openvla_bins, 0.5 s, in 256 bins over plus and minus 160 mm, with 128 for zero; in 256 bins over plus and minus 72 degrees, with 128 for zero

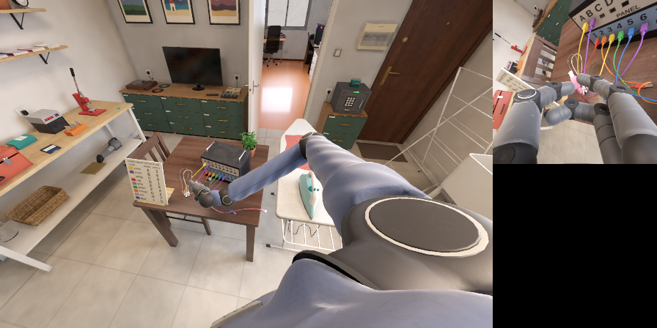R -295 124 1017, -45 -14 88, 71 55 45, 0, tips 0 -11 169, 15 12 176, -15 -25 119. Base. Camera 1737, 0 -72 -69

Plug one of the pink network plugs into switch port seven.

128 128 128 128 128 128 0 128 128 128 128 128 128 128 128 128 129 130 128
